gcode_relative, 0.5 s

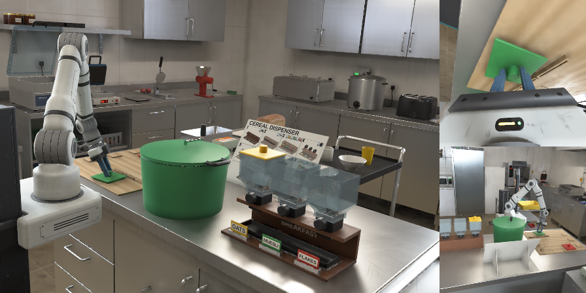R 447 214 38, 22 -35 -91, 85 53 0, 32. Base. Camera -748 -1238 641, 78 57 -25, 60 -80 5

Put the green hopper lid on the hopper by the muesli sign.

G91 G1 X-0.2 Y-2.6 Z15.8 A0.0 B0.0 C0.0 S1.7
